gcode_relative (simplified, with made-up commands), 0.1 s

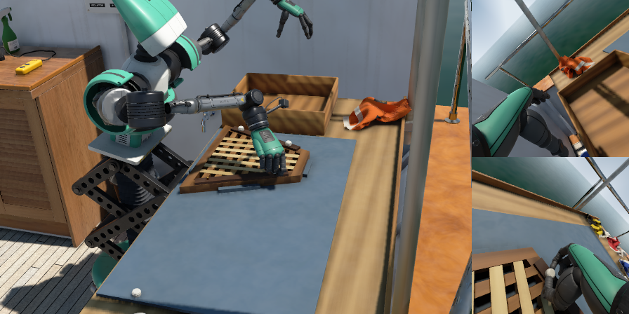R 563 -204 892, 0 0 -100, 71 -71 0, 7, tips 18 31 107, 18 61 108, 7 45 64, -10 42 57, -22 41 53. L 462 473 1101, 0 0 -100, -100 0 0, 96, tips 15 12 123, 21 -106 124, 4 -106 125, -12 -107 122, -28 -104 102. Base. Camera 923 -1483 1677, -31 82 -48, 95 32 -6

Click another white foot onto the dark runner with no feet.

T1 G91 G1 X0.0 Y0.0 Z0.0 A0.0 B0.0 C0.0 S4.0
T1 M100 (thumb) 0.6 -0.4 1.2
T1 M100 (index) 0.1 2.6 1.8
